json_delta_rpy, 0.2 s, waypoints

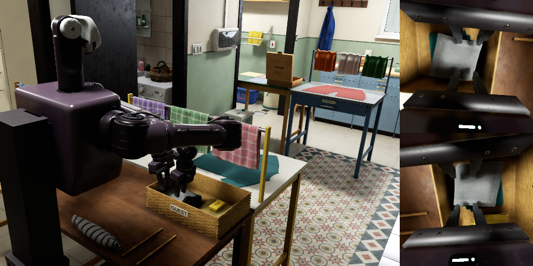R 487 -44 98, 5 19 -98, 100 0 5, 30. L 487 40 99, 5 -18 -98, -100 -1 -5, 30. Base. Camera -511 -892 839, 75 57 -34, 61 -79 3

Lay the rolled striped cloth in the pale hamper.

{"right": {"position": {"x": 3.3, "y": -0.8, "z": 15.8}}, "left": {"position": {"x": 2.4, "y": -0.7, "z": 15.1}, "rotation": {"roll": 0.1, "pitch": 0.4, "yaw": 0.0}}}
